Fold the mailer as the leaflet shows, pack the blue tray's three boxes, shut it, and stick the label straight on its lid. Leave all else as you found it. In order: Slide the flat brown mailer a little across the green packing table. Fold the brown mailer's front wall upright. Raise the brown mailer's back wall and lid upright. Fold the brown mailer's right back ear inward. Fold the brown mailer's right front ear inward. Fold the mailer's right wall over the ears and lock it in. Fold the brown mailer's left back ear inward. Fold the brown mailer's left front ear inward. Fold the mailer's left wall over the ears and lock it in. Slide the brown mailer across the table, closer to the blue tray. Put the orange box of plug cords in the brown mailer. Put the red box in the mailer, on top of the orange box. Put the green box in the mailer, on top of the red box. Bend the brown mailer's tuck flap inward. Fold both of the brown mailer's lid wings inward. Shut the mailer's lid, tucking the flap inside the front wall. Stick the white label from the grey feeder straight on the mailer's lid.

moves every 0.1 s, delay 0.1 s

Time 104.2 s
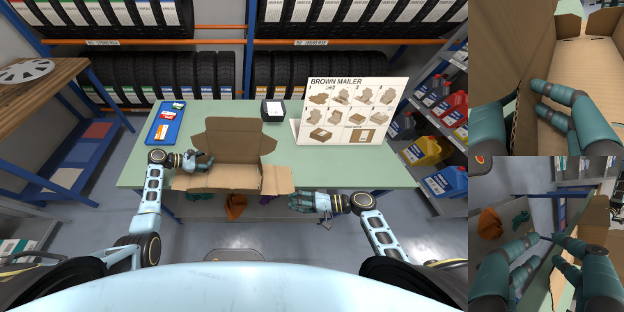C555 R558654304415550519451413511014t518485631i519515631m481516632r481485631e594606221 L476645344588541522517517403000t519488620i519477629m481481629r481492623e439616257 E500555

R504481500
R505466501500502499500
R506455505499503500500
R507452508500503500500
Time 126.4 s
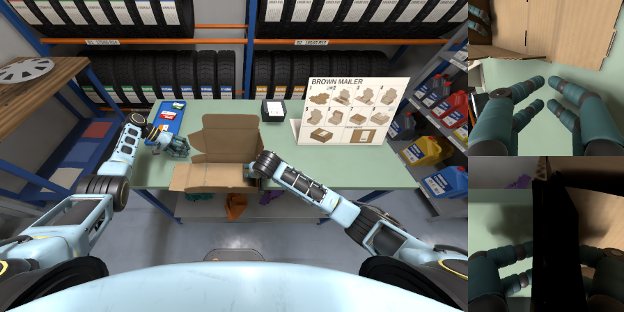C555 R524651335500592539400500499003t519491608i519510608m481510608r481491608e586605269 L445644357571571493429570492003t519510631i519490631m481490631r481509631e420592286 E500555

hold
hold
L513502498
L524504496
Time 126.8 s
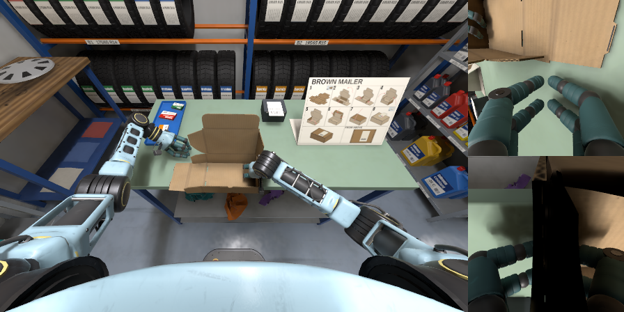C555 R524651335500592539400500499003t519491608i519510608m481510608r481491608e587605269 L445644357569572493428569495004t519510632i519490631m481490631r481510631e421593286 E500555

L525504489
L518503482
L510501477502500500500
L506500474503500499500
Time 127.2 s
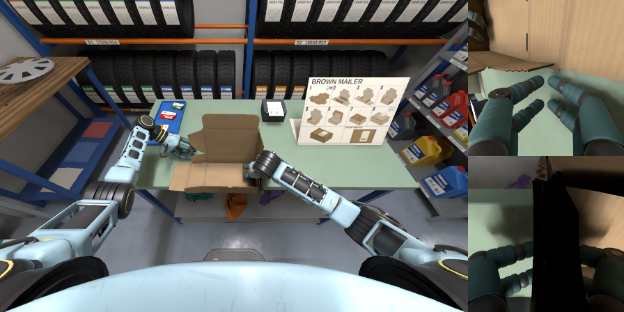C555 R524651335499592539400500499003t519492608i519510608m481510608r481491608e586605269 L452645355569572493428569495004t519510632i519490631m481490631r481510631e422597282 E500555

L507499474504500499500
L511498475505500499500
L515497477505500499500
Rt500509493i500484485 L519496477504499500500
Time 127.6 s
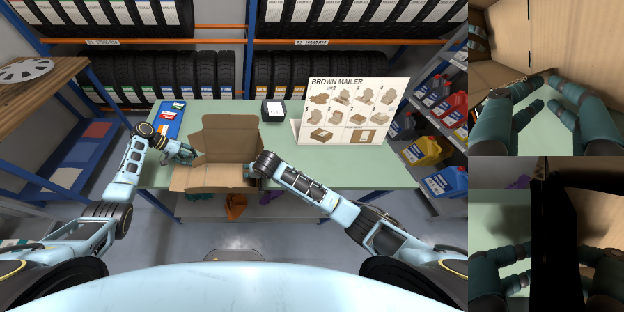C555 R524651335499592539400500499003t519491608i519510608m481510608r481491608e587605269 L454645347569572497428569498003t519510632i519490631m481490631r481510631e421605272 E500555

L521494477503498500500
L522494476502496499500i500500501
L524494475501495499500i500499501
L527495475500494499500
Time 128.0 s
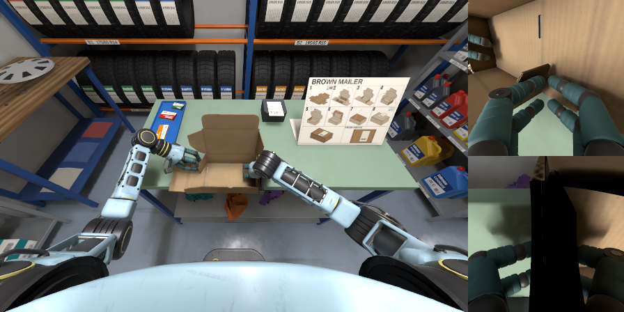C555 R524651335499592539400500499003t519491608i519510608m481510608r481491608e587605269 L460644340569572502428569499002t519510632i519491630m481490631r481510631e421610262 E500555

L532495479499493500500
L536496485499492500500i500498501e518511480
L536497498500492499500i500499500m500499501
L532499510500493499500
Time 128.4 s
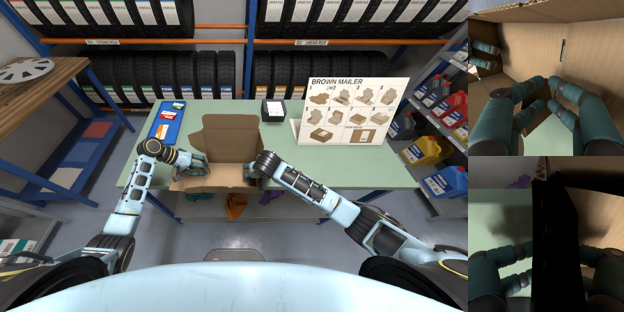C555 R524651335500592539400500499003t519491608i519510608m481510608r481491608e587605269 L470642333569572507428569493003t519510632i519490631m481492630r481510631e425614254 E500555

L525500518m500497502
L519500520
L511499515500499500500
hold
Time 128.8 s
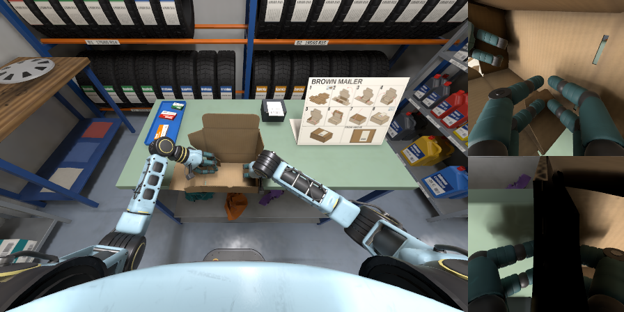C555 R524651335500592539400500499003t519491608i519510608m481510608r481491608e586605269 L478642337569572511429570488004t519510632i519490631m481491631r481510631e430615257 E500555

Lm500498500
L500499499
L497494491
L493486483
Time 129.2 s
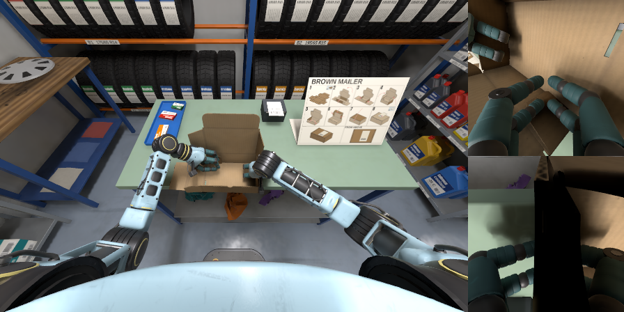C555 R524651335500592539400500499003t519491608i519510608m481510608r481491608e586605269 L480642339569572511429570488004t519510632i519490631m481490631r481510631e431614259 E500555

L489469484
L484455488500502500500
L468460492500505501500
L450474492500508502500m500501500
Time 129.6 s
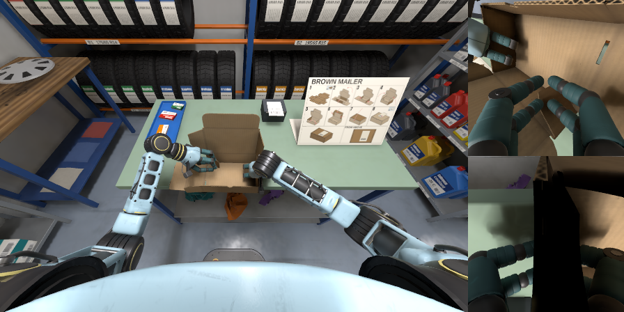C555 R524651335500592539400500499003t519491608i519510608m481510608r481491608e586605269 L477634335568572512429569489004t519510632i519490631m481489631r481510631e428615256 E500555

L435489491499510502500e457485501
L430496490499511502500e446479498
L433499490499510502500e447476497
L442499492500508501500e453475497
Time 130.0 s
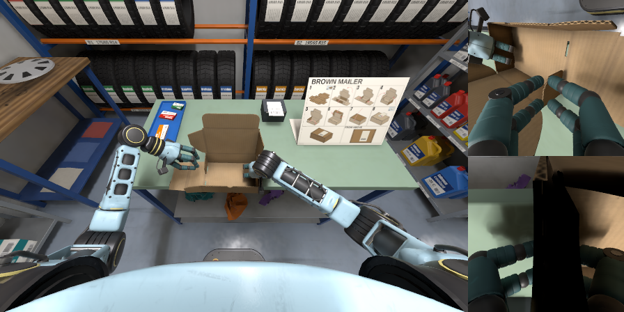C555 R524651335500592539400500499003t519491608i519510608m481510608r481491608e586605269 L458628332568573505427568495004t519510632i519490631m481489631r481510631e416611257 E500555

L462499494500506501500e468481498
L480499497
hold
hold
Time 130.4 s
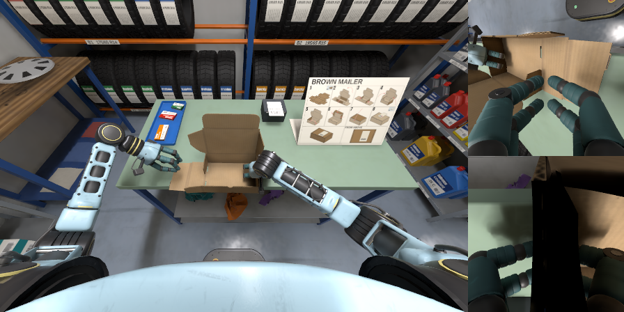C555 R525651335500592539400500499003t519491608i519510608m481510608r481491608e587605269 L444628330567574500426567501004t519510632i519490631m481490631r481510631e404604255 E500555

hold
hold
L502505481
L503510460500500499500
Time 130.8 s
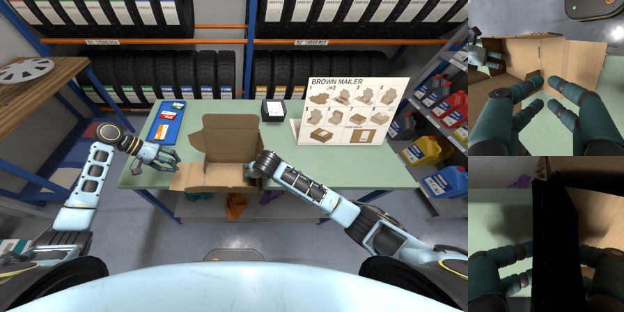C555 R524651335500592539400500499003t519491608i519510608m481510608r481491608e586605269 L443628329567574500426567501004t519510632i519490631m481490631r481510631e403604255 E500555

L505517439
L507524430502500498500
L515537437507500498500
L522547453512500497500e520506434
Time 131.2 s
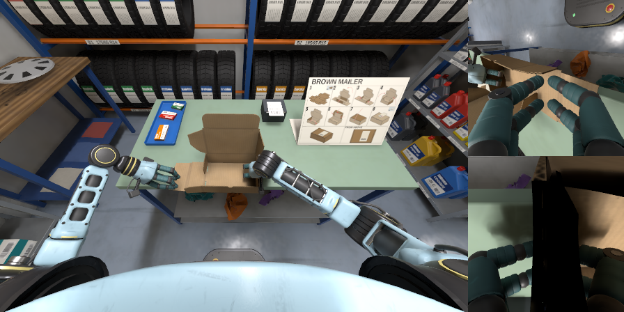C555 R524651335500592539400500499003t519491608i519510608m481510608r481491608e587605269 L445634311568573502427568502004t519510632i519490631m481490631r481510631e402606239 E500555

L523542478511501498500e521507462
L520529500
R501504500502500500500 L515515516
L512506524499500500500m500491504
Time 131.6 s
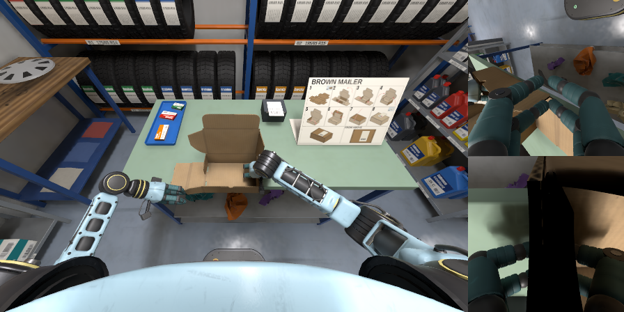C555 R525651336500592539400500499003t519491608i519510607m481510608r481491608e587605269 L451646305570571509428569510004t519510632i519490631m481498628r481511631e407608224 E500555

L512500525495500501500m500489505
L514496525492500501500m500487506
L517493523491501501500m500485506
L521492522491501501500t500499499m500485505
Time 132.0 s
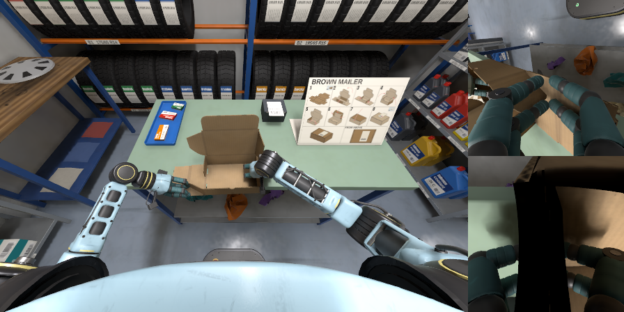C555 R525651335498592539400499497003t519491608i519510607m481511608r481492608e588605269 L453646313569572506428569505006t519512632i519490631m481497629r481511632e408610232 E500555

Rt500511490i500485486m500484486r500515485 L526492523494503500500t499496498m500484505
L529493525496504499500t499490497m500491502
L533494527499504498500t498487496i500505498m500507498r500495498
L538495529500505497500t498480495i500509497m500515495r500491497
